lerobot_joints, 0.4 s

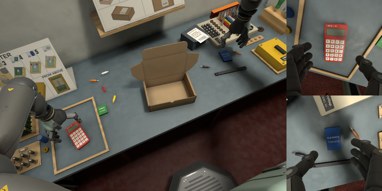R joints 98 32 -128 53 -65 25 -140, 662 -395 101, 0 -1 -100, -27 -96 1, 70, tips 0 -45 145, 23 43 147, 0 43 147, -23 43 147. L joints 102 55 -127 67 -67 17 -150, 564 529 99, -1 0 -100, 30 -96 -1, 94, tips 0 57 145, 23 -56 147, 0 -55 147, -23 -55 147. Torso joints 761. Base. Camera 179 243 763, 51 -11 -85, -38 -92 -11
{"right_j1.pos": 97.9, "right_j2.pos": 31.9, "right_j3.pos": -128.2, "right_j4.pos": 53.2, "right_j5.pos": -65.3, "right_j6.pos": 24.6, "right_j7.pos": -139.8, "right_grip.pos": 56, "right_thumb_x.pos": 0.0, "right_thumb_y.pos": -44.7, "right_thumb_z.pos": 144.8, "right_index_x.pos": 23.0, "right_index_y.pos": 43.4, "right_index_z.pos": 146.6, "right_middle_x.pos": 0.0, "right_middle_y.pos": 43.4, "right_middle_z.pos": 146.8, "right_ring_x.pos": -23.0, "right_ring_y.pos": 43.1, "right_ring_z.pos": 146.7, "left_j1.pos": 102.1, "left_j2.pos": 54.7, "left_j3.pos": -127.2, "left_j4.pos": 66.8, "left_j5.pos": -67.5, "left_j6.pos": 16.7, "left_j7.pos": -149.6, "left_grip.pos": 75, "left_thumb_x.pos": 0.0, "left_thumb_y.pos": 56.7, "left_thumb_z.pos": 145.3, "left_index_x.pos": 23.0, "left_index_y.pos": -55.6, "left_index_z.pos": 147.1, "left_middle_x.pos": 0.0, "left_middle_y.pos": -55.4, "left_middle_z.pos": 146.9, "left_ring_x.pos": -23.0, "left_ring_y.pos": -55.5, "left_ring_z.pos": 146.8, "t1.pos": 760.8, "forward.pos": 0.0, "left.pos": 0.0, "turn_left.pos": 0.0}

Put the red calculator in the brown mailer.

{"right_j1.pos": 97.9, "right_j2.pos": 32.0, "right_j3.pos": -128.1, "right_j4.pos": 53.4, "right_j5.pos": -65.2, "right_j6.pos": 24.5, "right_j7.pos": -139.7, "right_grip.pos": 56, "right_thumb_x.pos": 0.0, "right_thumb_y.pos": -45.2, "right_thumb_z.pos": 144.8, "right_index_x.pos": 23.0, "right_index_y.pos": 43.2, "right_index_z.pos": 146.7, "right_middle_x.pos": 0.0, "right_middle_y.pos": 43.7, "right_middle_z.pos": 146.8, "right_ring_x.pos": -23.0, "right_ring_y.pos": 43.4, "right_ring_z.pos": 146.7, "left_j1.pos": 94.4, "left_j2.pos": 52.2, "left_j3.pos": -126.8, "left_j4.pos": 62.6, "left_j5.pos": -61.2, "left_j6.pos": 16.9, "left_j7.pos": -148.8, "left_grip.pos": 71, "left_thumb_x.pos": 0.0, "left_thumb_y.pos": 50.6, "left_thumb_z.pos": 145.3, "left_index_x.pos": 23.0, "left_index_y.pos": -53.4, "left_index_z.pos": 147.0, "left_middle_x.pos": 0.0, "left_middle_y.pos": -53.0, "left_middle_z.pos": 146.9, "left_ring_x.pos": -23.0, "left_ring_y.pos": -52.2, "left_ring_z.pos": 146.8, "t1.pos": 760.9, "forward.pos": 0.0, "left.pos": 0.0, "turn_left.pos": 0.0}
